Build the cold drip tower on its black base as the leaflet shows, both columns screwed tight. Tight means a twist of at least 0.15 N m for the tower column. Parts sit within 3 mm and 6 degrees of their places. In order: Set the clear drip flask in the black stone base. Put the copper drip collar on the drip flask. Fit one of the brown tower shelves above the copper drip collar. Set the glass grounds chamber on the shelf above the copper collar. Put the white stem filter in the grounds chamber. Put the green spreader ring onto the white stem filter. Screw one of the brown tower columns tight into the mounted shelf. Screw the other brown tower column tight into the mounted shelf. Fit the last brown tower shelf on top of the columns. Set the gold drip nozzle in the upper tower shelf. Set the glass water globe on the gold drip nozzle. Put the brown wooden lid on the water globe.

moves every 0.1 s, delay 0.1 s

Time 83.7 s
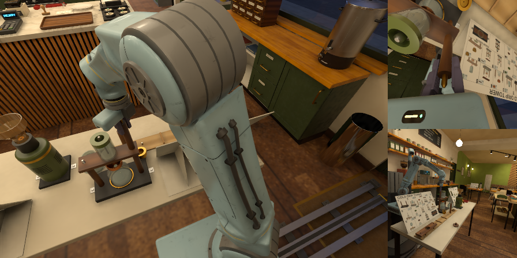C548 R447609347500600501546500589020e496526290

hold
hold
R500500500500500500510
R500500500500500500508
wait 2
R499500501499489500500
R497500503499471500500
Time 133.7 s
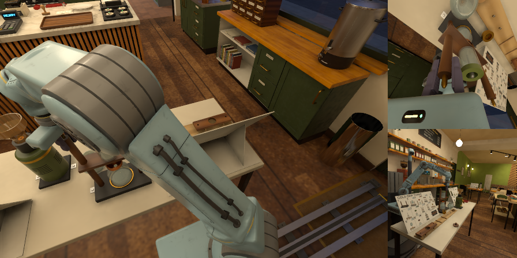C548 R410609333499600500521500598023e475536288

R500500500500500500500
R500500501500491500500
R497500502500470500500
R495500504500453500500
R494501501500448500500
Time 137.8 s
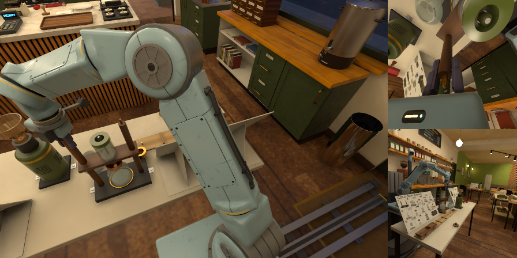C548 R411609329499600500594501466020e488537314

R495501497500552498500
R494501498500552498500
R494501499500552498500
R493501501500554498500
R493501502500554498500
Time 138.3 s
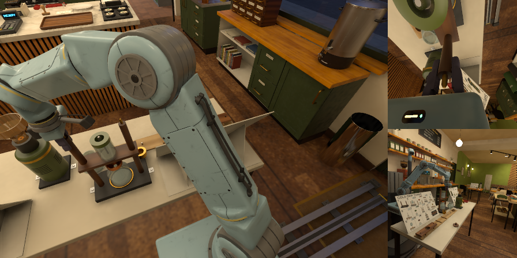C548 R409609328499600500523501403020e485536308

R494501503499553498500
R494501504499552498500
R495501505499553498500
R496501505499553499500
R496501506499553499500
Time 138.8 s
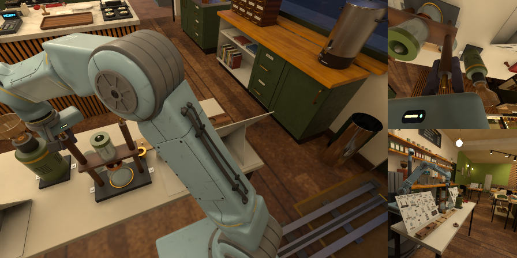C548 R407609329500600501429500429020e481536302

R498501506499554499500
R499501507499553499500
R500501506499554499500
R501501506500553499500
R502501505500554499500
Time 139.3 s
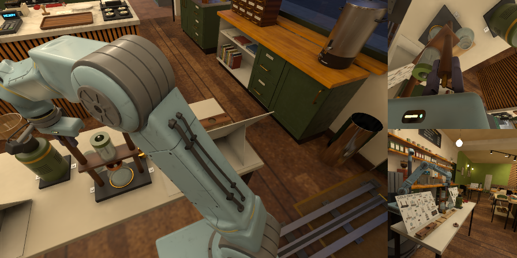C548 R407609331500600500403500524020e477537298

R503501505500553499500e497500495
R503501504499553499500
R504501503499554499500
R504501502500554499500
R504500501500553499500
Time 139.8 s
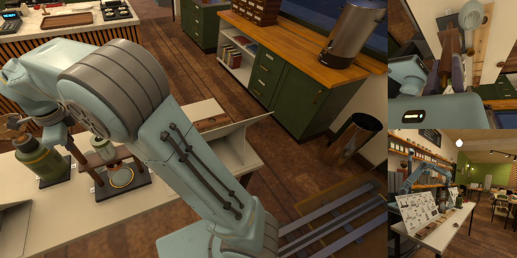C548 R409610333499600500469499595020e476536293

R503500500500545499500
R502500500500525499500
R500500501
hold
hold
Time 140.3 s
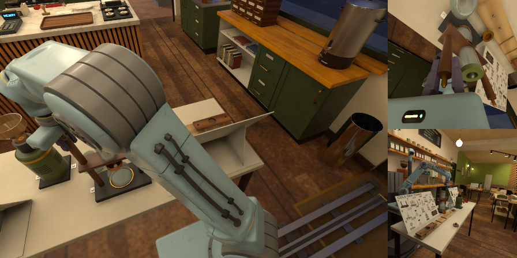C548 R410610332499600501521499598020e475536289

R500500500500500500500
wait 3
R500500500500500500510
R500500500500500500508
hold
hold
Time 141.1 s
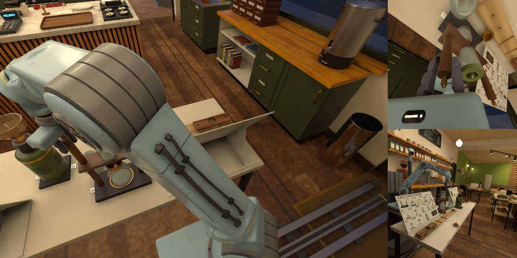C548 R410610332499600501521499598028e476536288

R499500500499495500500
R497500502499477500500
R495501503500461500500
R495501503500452500500
R495500501500448500500
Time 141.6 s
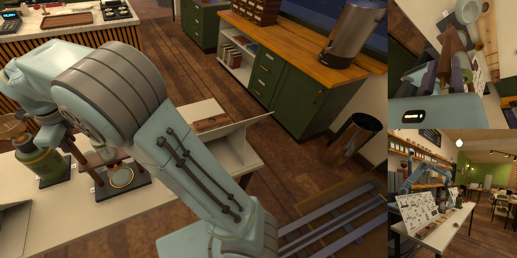C548 R409610333499600500480500598028e476536291

R494500499500447500500
R494500497500446500500
R495501496500444500500
R496500495499443500500
R497500494499444500500
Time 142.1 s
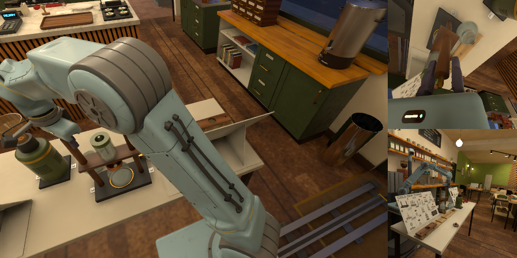C548 R406610332500600500406500533028e476537297

R499500493500444501500
R500500493500444501500
R501499493500444500500
R502500494500445500500
R504500494499445501500
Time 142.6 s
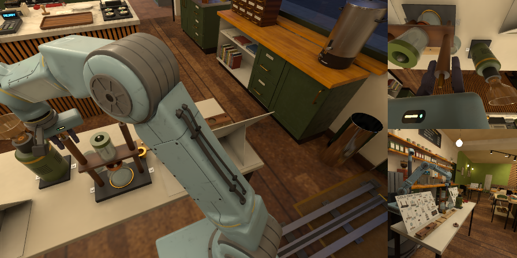C548 R406610329500600500425500433028e479537302

R506500496499446501500
R506500498500447500500
R506500498500446500500
R506500499500446501500
R506500500500446501500
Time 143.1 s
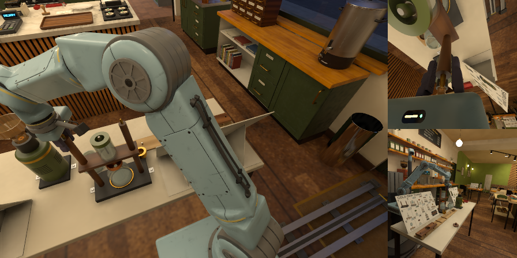C548 R409610327501600500519500402028e483536307

R506500501500447500500
R505501503499448500500
R505500504499449501500
R504500505499449501500
R503500505500449501500
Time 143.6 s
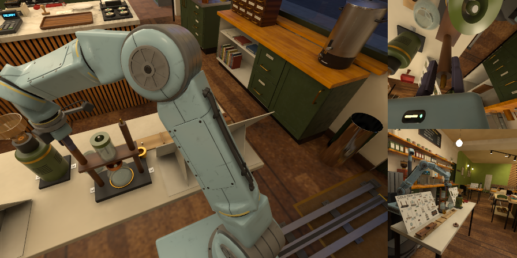C548 R411610328500600500593500463028e488537312

R501500506500449500500
R500500505500449500500
R498500504499461500471
R499500502499481500500
hold
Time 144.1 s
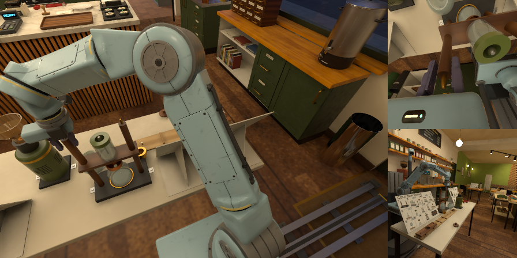C548 R412610331500600500590500544026e490539319

R500500500
hold
hold
hold
hold
R500500498500522500500
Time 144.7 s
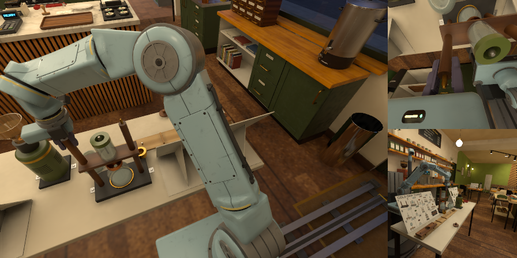C548 R412610331500600500589500545020e490539319

R499500496501544500500
R498500495501551499500
R498500496501551499500
R497500496501550499500
R496500497501551499500
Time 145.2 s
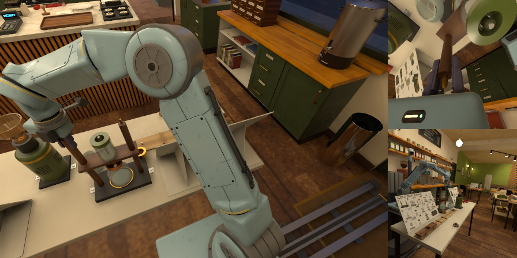C548 R411610329499600500597500476020e488537314

R495500497501551498500
R494500498500552498500
R494500499500554498500e491502493
R494500500500553498500
R494500501500553498500
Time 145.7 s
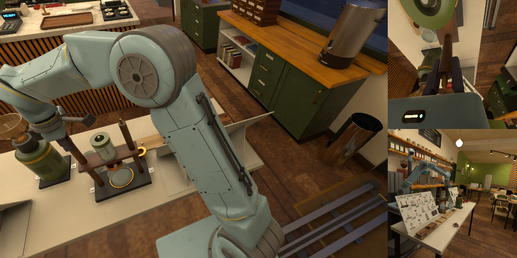C548 R409610328499600500532501405020e485536308

R494500502499552498500
R494500503499553498500
R495500504499554498500
R496500505499553498500
R497500506499553499500
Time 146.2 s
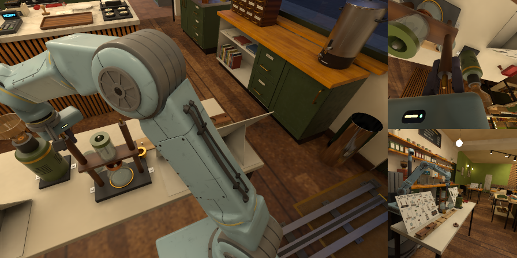C548 R407610329499600501436500423020e481536303

R498500506499553499500
R499500506499553499500
R500500506499553499500
R501500506499554499500
R502500505499553499500
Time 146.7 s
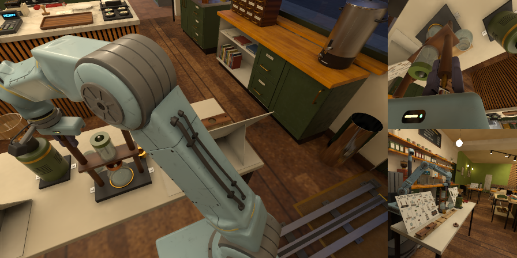C548 R407610331500600500401500514020e478537298

R503500504499554499500
R503500503499553499500
R504500503500553499500
R504500502500554499500
R504500500500554499500
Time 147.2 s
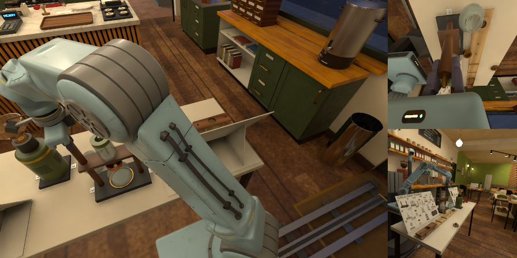C548 R408610333499600500459499591020e476536293

R503500500500545500500
R501500500499524500500
R500500501499507500500
hold
hold
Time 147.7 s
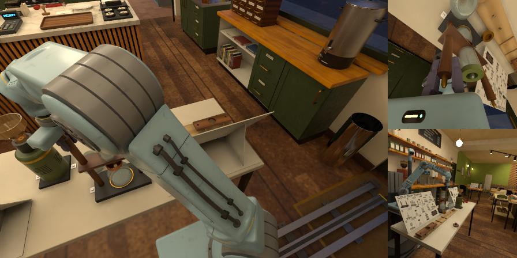C548 R410610332499600501521500598020e475536288

R500500500500500500500
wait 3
R500500501500500500510
R500500501500500500509
hold
hold
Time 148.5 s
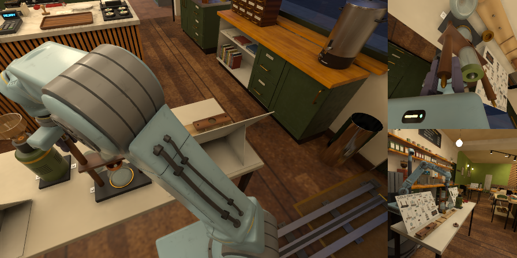C548 R410610333499600501521499598028e475536288

R499500500500495500500
R497500501499476500500
R495500503499458500500
R494500503500449500500
R494501500500446500500
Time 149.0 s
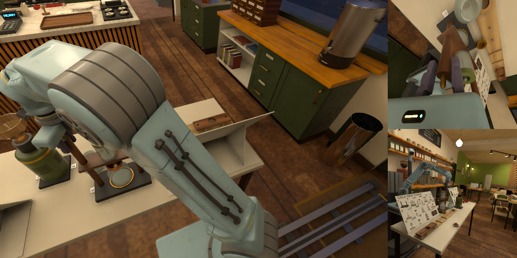C548 R409610333499600500488500599029e475536291

R494500498500445500500
R494500497500445500500
R495500495500445500500
R496500494499444501500
R498500494499445501500
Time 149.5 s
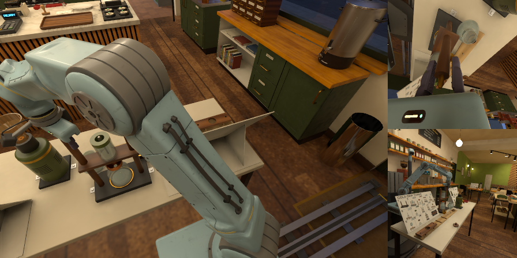C548 R406610332500600500408500539029e476537297

R499500494500446500500
R500500493500445500500
R501500494500445501500
R503500495500446501500
R505500494500446500500
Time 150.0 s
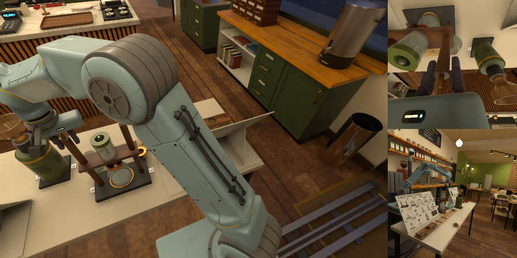C548 R406610329500600500420500439029e479537302

R505500495500445500500
R506500497500445501500
R506500499499446501500
R506500500500448500500
R506500501500448500500
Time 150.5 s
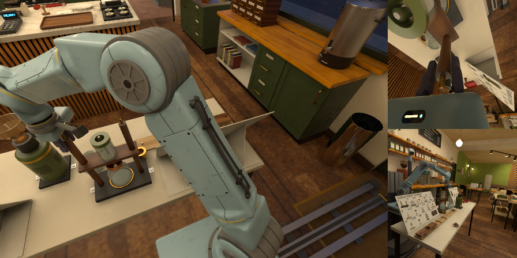C548 R408610327500600500512500401029e484536306

R506500501499447501500
R505500503499447501500
R503500505500448500471
R502500504500462500500
R501500502500484501500
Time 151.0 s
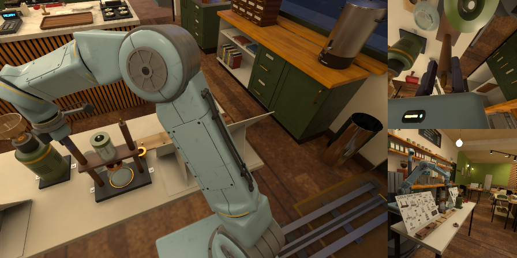C548 R411610328501600500590500457029e487537312

hold
R500500501500500500500
hold
hold
hold
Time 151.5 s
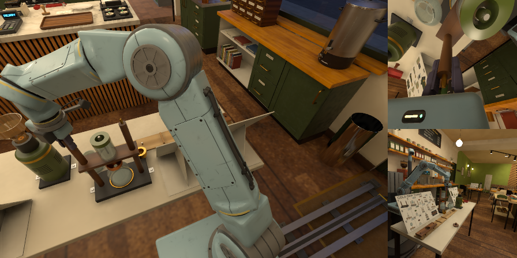C548 R411610328500600500596500471020e488537313

R498500499500522499500
R496500498500544499500
R495500498500552499500
R495500499500554499500
R495500500500555499500
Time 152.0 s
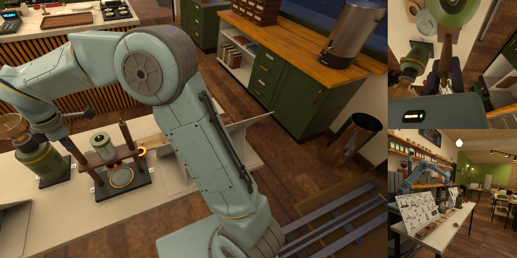C548 R410610327499600500561501421020e486536310

R495500501500555499500
R495500501500555498500
R495500502499554498500
R495500503499554499500
R496500504499555499500
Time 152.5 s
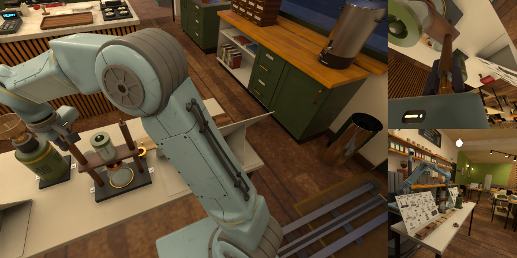C548 R407610328499600501465500406020e482536304

R497500504499555499500
R498500505499555499500
R498500505499554499500
R499500505499554499500
R500500505499555499500
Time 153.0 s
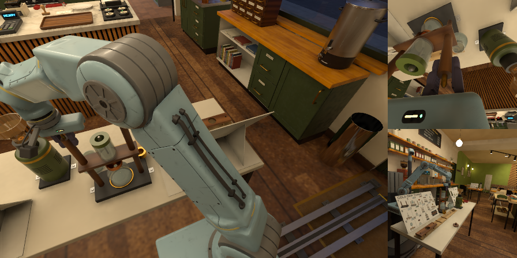C548 R406610331499600501402500483020e478537299

R501500504499555499500
R502500504499554500500
R502500503499551500500
R502500502499545500500
R501500501499539500500
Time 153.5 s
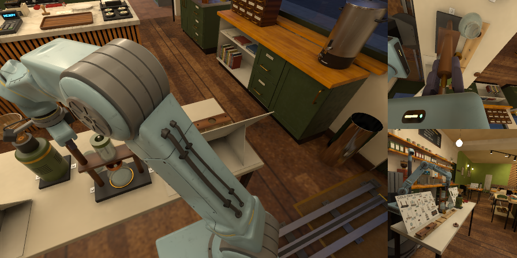C548 R408610333500600501432499573020e476537294

R501500501499533500500
R501500500499529500500e500500498
R500500500499526500500
R501500500499525500500
R502500500500524499500
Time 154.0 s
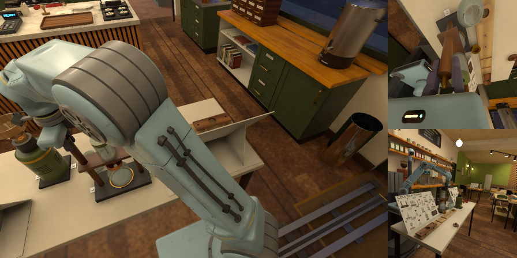C548 R409610333499600500481500598021e476536291

R502500500500524499500
R502500500499524500500
R502500500499520500500
R501500500500511500500
R500500500
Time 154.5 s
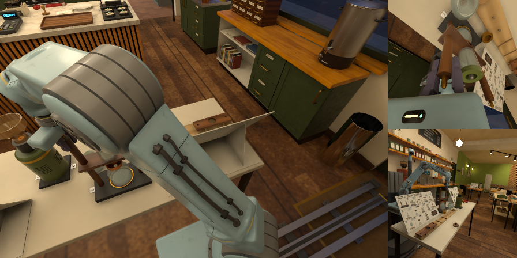C548 R410610332500600501519500598020e475536289

hold
hold
R500500500499501500512
hold
hold
R500500500
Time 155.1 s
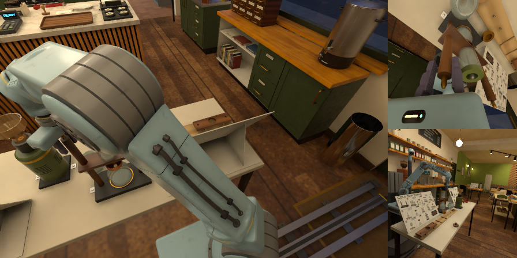C548 R410610332500600500521500598032e475536288

hold
hold
R500489502
R501476503
R501462503
R500452502500499500500
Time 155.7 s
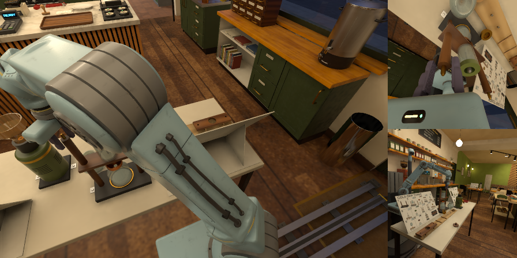C548 R410603333500600500521500598032e476535289

R500447501500498500500
R503450503500496500500
R516469513500495500500
R530490525500494500500
R537507532500494499500
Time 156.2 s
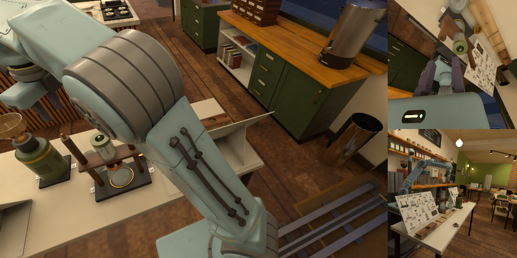C548 R415581338499600500515500599032e481533290

R538516532500495499500
R539520533500495500500
R540519533500495500500
R539520533500495500500
R539520533500495500500
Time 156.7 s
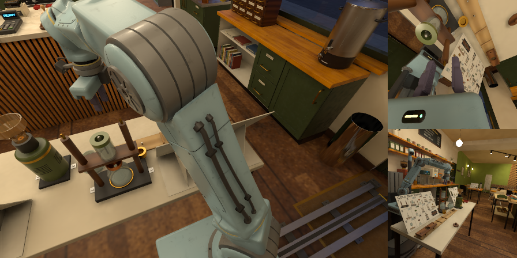C548 R436590355500600500504500600032e490529295

R539519533500496500500
R539519532500496500500
R539520533500495500500
R539519533501495500500
R539519533501495500500
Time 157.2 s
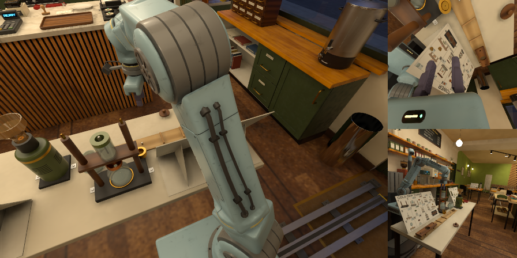C548 R458600374500600500495500600032e495530303

R539520533500495500500
R539520533500495500500
R538519532500496500500
R539519532500496500500
R538520532500495500500
